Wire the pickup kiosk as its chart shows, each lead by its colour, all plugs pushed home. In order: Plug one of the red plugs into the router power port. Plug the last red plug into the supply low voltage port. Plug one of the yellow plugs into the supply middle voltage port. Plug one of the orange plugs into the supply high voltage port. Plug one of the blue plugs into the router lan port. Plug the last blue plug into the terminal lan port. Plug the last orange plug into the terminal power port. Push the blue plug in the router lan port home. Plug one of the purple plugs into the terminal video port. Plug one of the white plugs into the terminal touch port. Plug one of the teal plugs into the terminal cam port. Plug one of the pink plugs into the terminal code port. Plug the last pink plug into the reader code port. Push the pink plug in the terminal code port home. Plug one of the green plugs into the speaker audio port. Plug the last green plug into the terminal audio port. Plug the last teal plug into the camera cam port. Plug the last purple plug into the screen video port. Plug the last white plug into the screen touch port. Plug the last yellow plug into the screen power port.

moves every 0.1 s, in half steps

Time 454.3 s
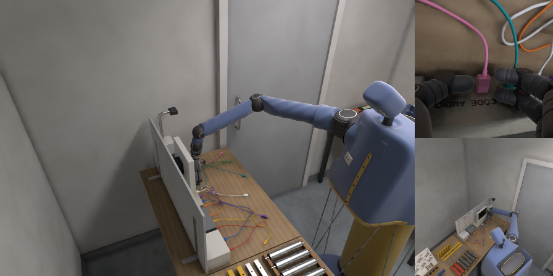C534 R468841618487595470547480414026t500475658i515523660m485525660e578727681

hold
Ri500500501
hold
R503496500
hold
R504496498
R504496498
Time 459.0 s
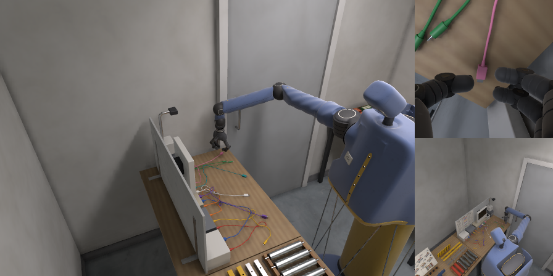C534 R517837706502599510417496556026t500475659i515524661m485524660e620722712

R500554500
R504548501
R504532498e490508493
R504518498
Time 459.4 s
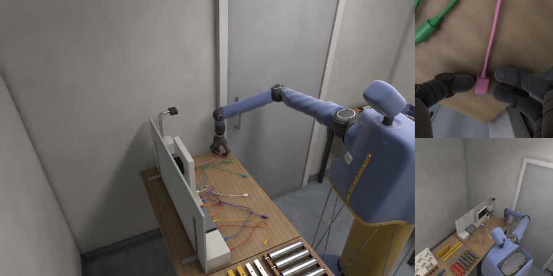C534 R517848707502599511417496556026t500475659i515524661m485524660e618725711

R501506499
hold
hold
hold
R501498499
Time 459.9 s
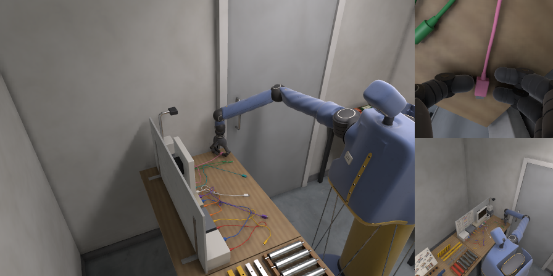C534 R517849707502599511417495556026t500475659i515524661m485524660e617725711

R501500499
R503502497
R501496499
hold
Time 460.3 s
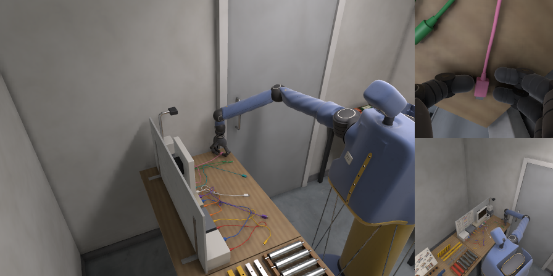C534 R517850707502599511417495556026t500475658i515524660m485524660e617726711

R501496499
R504496498
hold
hold
R501498496t500504500i500496500m500496500
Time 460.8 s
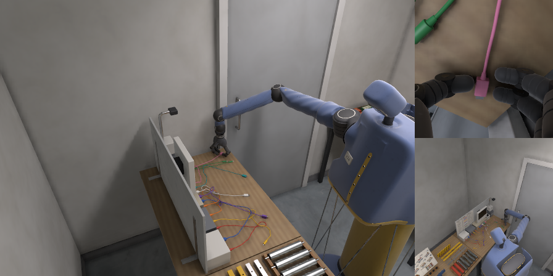C534 R517850707502599511417495556026t500475658i515524660m485524660e617725711

Rt500505500i500495500m500495500
R501500496i500495500m500495500
Rt500503500i500495500m500495500
R501498499t500502500i500495500m500495500
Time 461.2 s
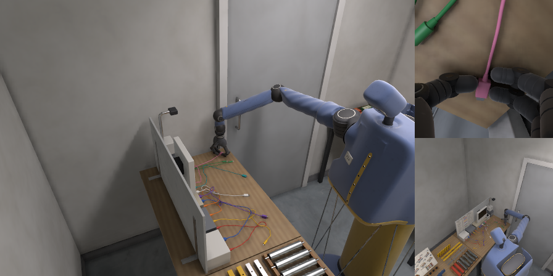C534 R517850706501599511417495556015t500480658i515517660m485518660e617726711

Rt500503500i500496500m500495500
Rt500498501i500496501m500501500
Rt500498500i500496500m500501499
Ri500495500
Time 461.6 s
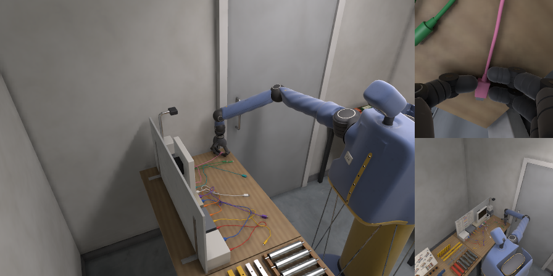C534 R517850707502599511417495556013t500480658i515513660m485517660e617726711

Ri500495500
hold
Rt500503499i500499499m500498499
Rt500510496i500495497m500493497
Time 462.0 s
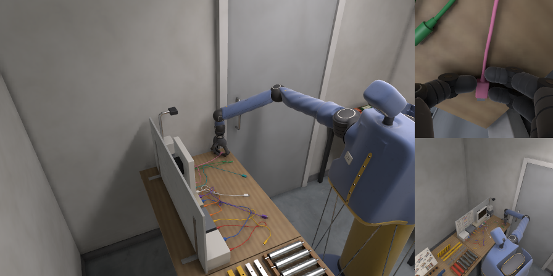C534 R517850707502599510417495556011t500480658i515510659m485517659e617726711

Rt500516492i500490494m500488494
Rt500517491i500488493m500487493
Rm500486494
R503494497t500516491i500487494
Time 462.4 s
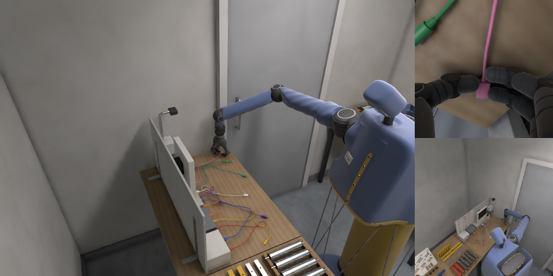C534 R517850706502599511417495556008t500482658i515510659m485516659e617726711

R503478497i500487493
R500458497500498500500t500517490m500486493
R497436492500482500500
R494424486500462500500
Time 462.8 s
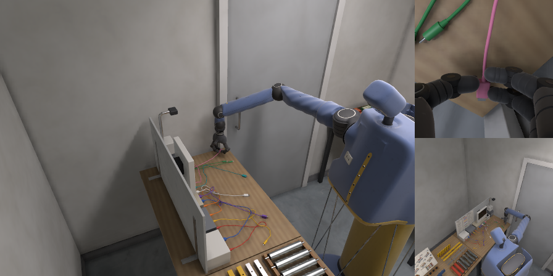C534 R516840705500599511412495548008t500482658i515510659m485516660e619724712

R489424479500450500500
R482434472500446500500
R473448464501444499500
R469460460501442499500
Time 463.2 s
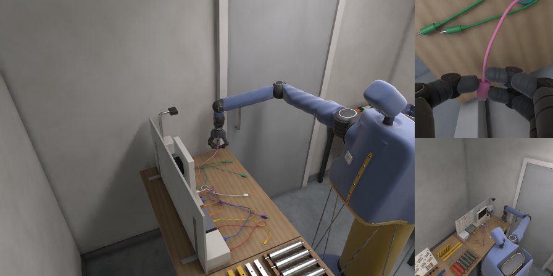C534 R511828699496599510401495509008t500482658i515510659m485516660e619720712

R467468459500442500500e475490488
R469474457501440501500
R467478456501440501500
R467484456500440500500
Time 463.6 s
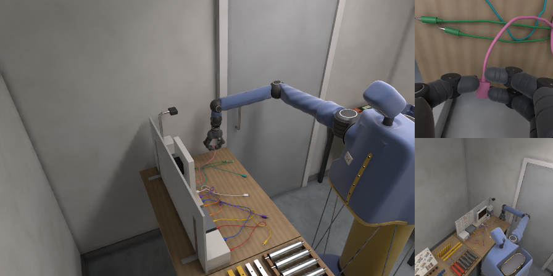C534 R503824691492599508406495465008t500482658i515510659m485516660e615719710

R466488458500440500500
R467490459499440501500
R467492456499438501500
R469496457500438500500
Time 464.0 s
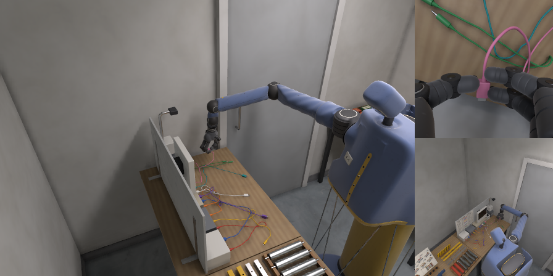C534 R496823682489599503432495427008t500482658i515510659m485516660e609719707

R466498458501440501500
R466500458500440503500e459498476
R466504458499440501500
R466506458499440501500
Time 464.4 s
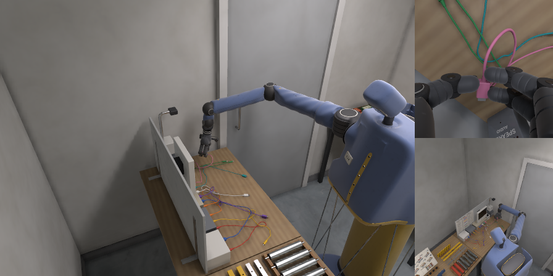C534 R487824673489599498470494405008t500482658i515510659m485516660e602718702

R466510458500440500500
R463510455501440501500
R458514454500442503500
R456520457500444503500
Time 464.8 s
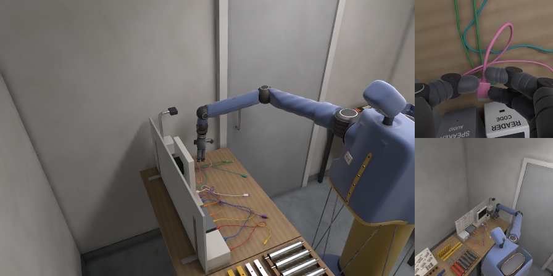C534 R478828663491599493514494401008t500482658i515510659m485516660e592720695

R453526457500446500500e431508439
R447532457500452500500e426506429
R439538460501466501500e427516422
R441542467501482501500e436530422
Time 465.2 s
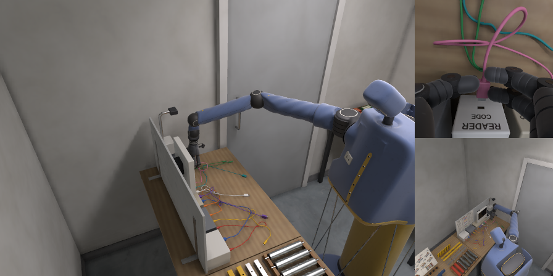C534 R466836655494599490544494410008t500482658i515510659m485516660e578721682

R455536475e448530436
R473522486
R488506495
hold
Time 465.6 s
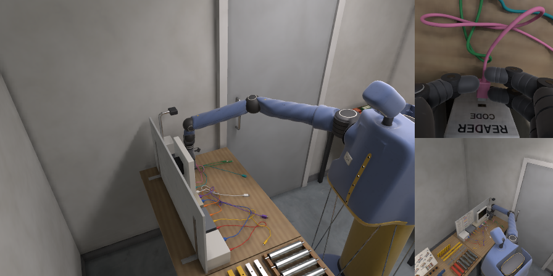C534 R461841653494599490544494411008t500482658i515510659m485516660e571725673

hold
hold
R503496497
hold
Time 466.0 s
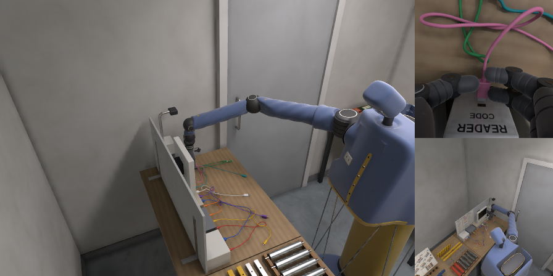C534 R461841652494599490544494411008t500482658i515510659m485516660e571725673

R503496497
hold
R503496497
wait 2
R500496497
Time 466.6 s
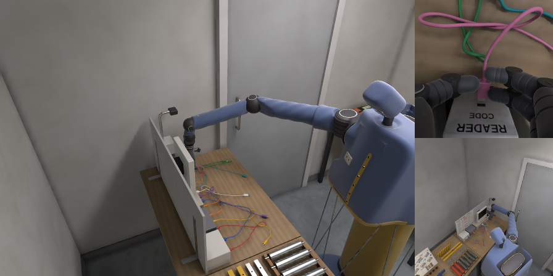C534 R461841652494599490544494411008t500482658i515510659m485516660e571725673

R497496494501500499500
R494496492503502497500
R493496490
R491498492
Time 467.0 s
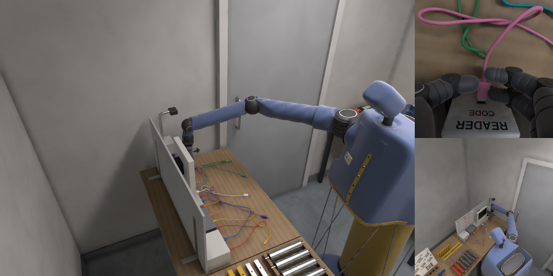C534 R459841651495600491543494410008t500482658i515510659m485516660e569725670

R493500493
R494498495
R494496495
R491494492
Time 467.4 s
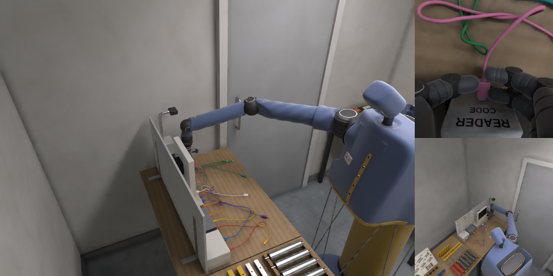C534 R457842651495600491543494410008t500482658i515510659m485516660e567725667

R488494492
R487494491501500501500
R485494489
R483494489
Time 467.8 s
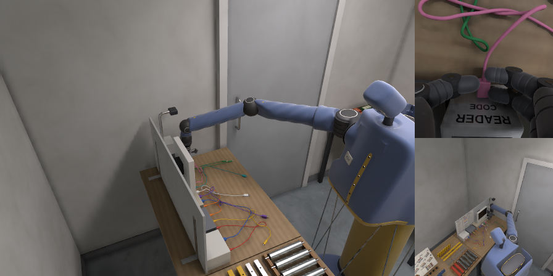C534 R456841650495600492544495410008t500483658i515510659m485517660e565725665

R484494491
hold
R501496499500500500500
R503496497
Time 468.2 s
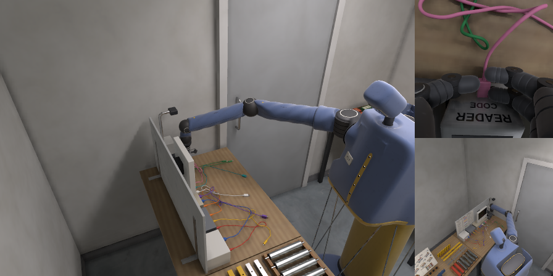C534 R456842650495600492544495410008t500483658i515510659m485517660e565726665

hold
R500494494
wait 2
R501494496i500486493m500485493
Rt500514491i500490494m500488494
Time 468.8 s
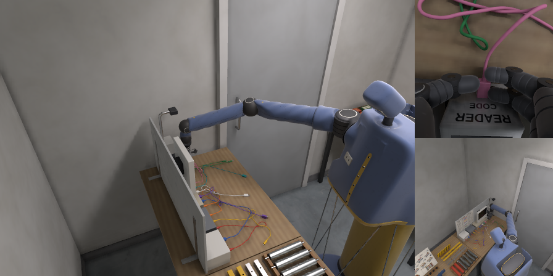C534 R456842650495600492543495410008t500483659i515510659m485517660e565725665

Rt500504497i500500498m500496498
Rt500495501i500510501m500504500
R503494497t500492501i500513501m500506500
Rt500492501i500512501m500506500
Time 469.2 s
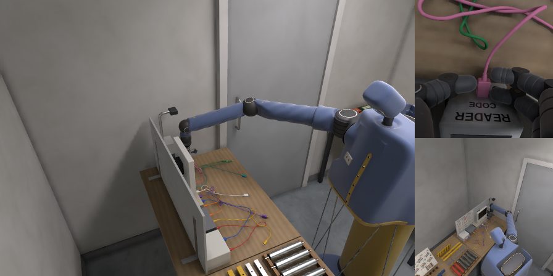C534 R456841649495600492544495410021t500477659i515520660m485521660e565725665

Rt500496500i500506500
R504494498i500501500m500501500
R507480498t500501499
R514468499
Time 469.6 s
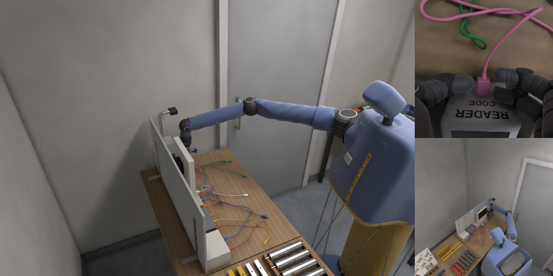C534 R456839649495600492543495410026t500475658i515523660m485523660e566725666

R543462507
R574466514
R591472516497500500500
R592478509494500500500
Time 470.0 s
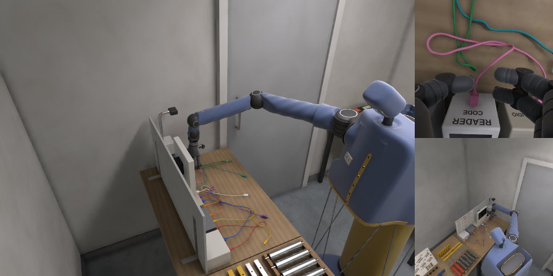C534 R471833652494599492543495410025t500476658i515523660m485523660e578721681

R587484485491498498500
R576486459490498496500
R562490435490498496500e521500522
R552494423490498496500
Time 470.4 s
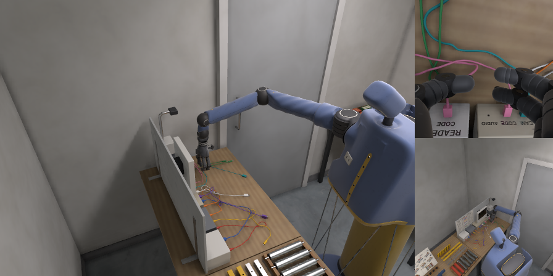C534 R485831643495599486544489411025t500476658i515523660m485523660e589721692

R543494415490496496500
R532494415490496496500
R494500424490498496500
R452504437491500498500
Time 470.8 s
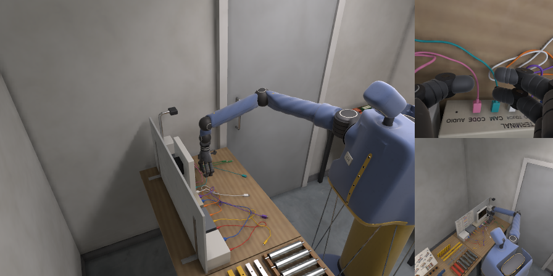C534 R487831626497598480545483413025t500476658i515523660m485523660e587722691

R424506449
R420510459e430508425
R434526469
R452538478
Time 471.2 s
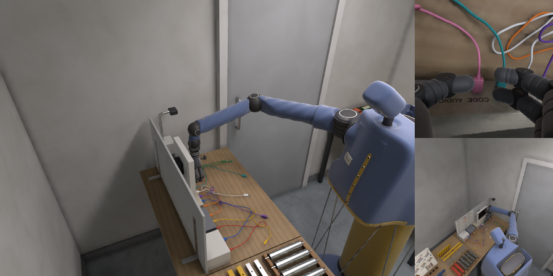C534 R472836618499598478545481413025t500476658i515523660m485523660e574724676

R475538488
R493528493
R501514499
hold
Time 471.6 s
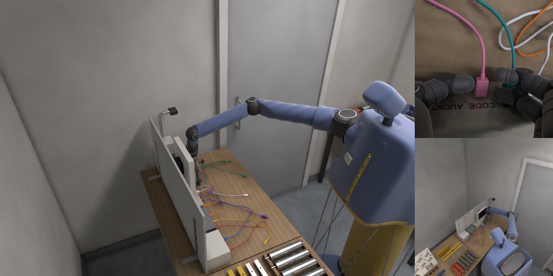C534 R469841617498598478545481413025t500476658i515523660m485523660e571728672

hold
hold
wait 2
R503496500
R503496503
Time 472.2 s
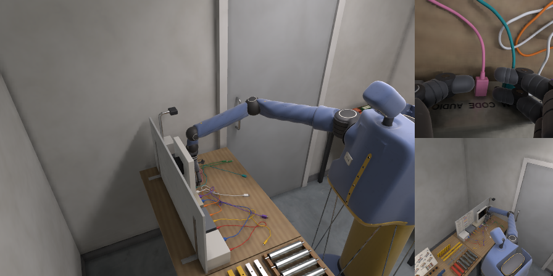C534 R469841617498598478545482413025t500476658i515523660m485523660e571728672

hold
hold
R503496497
hold
R503498497500498500500t500504500i500495500m500495500
